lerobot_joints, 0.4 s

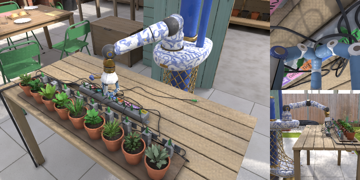R joints -28 74 -66 76 -108 -66 -62, 651 -55 67, 12 -1 -99, -93 -34 -11, 0, tips 0 -4 132, 11 3 129, -4 6 133. Torso joints 566. Base. Camera 1261 596 736, -64 -50 -58, -60 80 -1
{"j1.pos": -28.2, "j2.pos": 74.3, "j3.pos": -66.0, "j4.pos": 75.9, "j5.pos": -107.8, "j6.pos": -66.1, "j7.pos": -62.4, "grip.pos": 0, "thumb_x.pos": 0.0, "thumb_y.pos": -3.6, "thumb_z.pos": 132.2, "index_x.pos": 11.2, "index_y.pos": 2.9, "index_z.pos": 128.5, "middle_x.pos": -4.4, "middle_y.pos": 5.6, "middle_z.pos": 132.6, "t1.pos": 565.5, "forward.pos": 0.0, "left.pos": 0.0, "turn_left.pos": 0.0}

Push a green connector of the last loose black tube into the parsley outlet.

{"j1.pos": -28.1, "j2.pos": 75.4, "j3.pos": -64.8, "j4.pos": 75.8, "j5.pos": -106.9, "j6.pos": -65.3, "j7.pos": -62.5, "grip.pos": 8, "thumb_x.pos": 0.0, "thumb_y.pos": 13.5, "thumb_z.pos": 118.2, "index_x.pos": -8.5, "index_y.pos": -4.9, "index_z.pos": 116.0, "middle_x.pos": 16.6, "middle_y.pos": -9.3, "middle_z.pos": 110.6, "t1.pos": 564.0, "forward.pos": 0.1, "left.pos": -0.1, "turn_left.pos": 0.0}
